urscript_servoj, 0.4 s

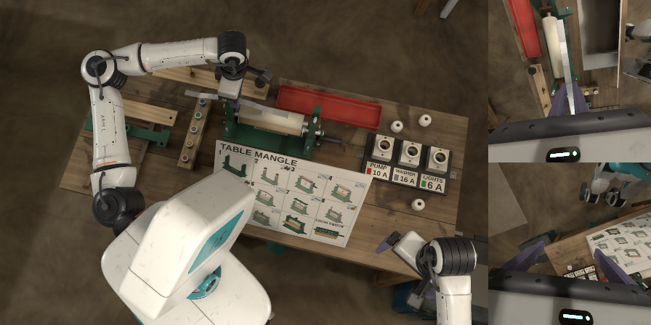R joints 128 60 -97 103 -65 110 -133, 393 -310 1150, 0 0 -100, 0 100 0, 128. L joints 111 54 -96 98 -76 100 -15, 458 287 1054, -1 1 -100, -87 -50 1, 15. Torso joints 368. Base. Camera 94 -146 2214, 21 24 -95, 70 -71 -3
servoj([2.2278, 1.0428, -1.6916, 1.7969, -1.1365, 1.9274, -2.3287]) # right
rq_move(0) # right
servoj([1.9381, 0.9352, -1.6827, 1.7063, -1.3243, 1.7379, -0.2691]) # left
rq_move(225) # left
set_torso([0.368])
set_base([0.000, 0.000, 0.0000])

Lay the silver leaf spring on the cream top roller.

servoj([2.2273, 1.0440, -1.6916, 1.7971, -1.1357, 1.9267, -2.3293]) # right
servoj([1.9038, 0.6590, -1.6903, 1.3991, -1.3304, 1.6993, -0.3077]) # left
rq_move(255) # left
set_base([0.000, 0.000, -0.0002])
